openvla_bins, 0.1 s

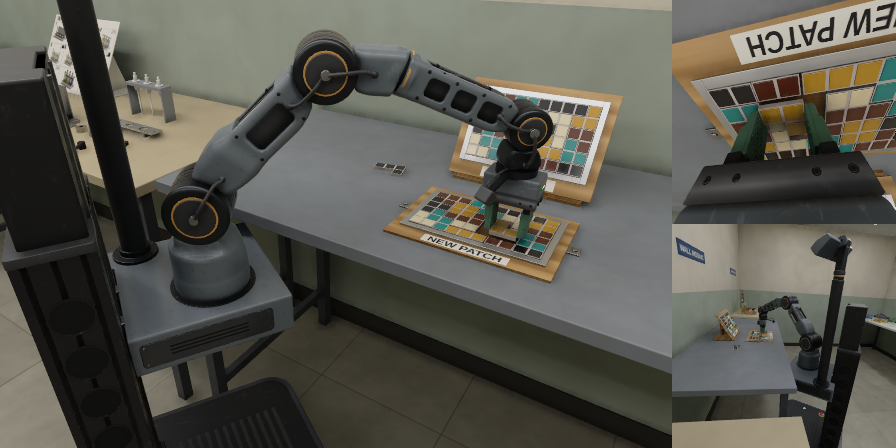R 311 0 929, 1 87 50, -83 -27 49, 48. Base. Camera 500, -1 -87 -50

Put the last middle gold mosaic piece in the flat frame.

128 129 129 128 128 128 103 128 128 128
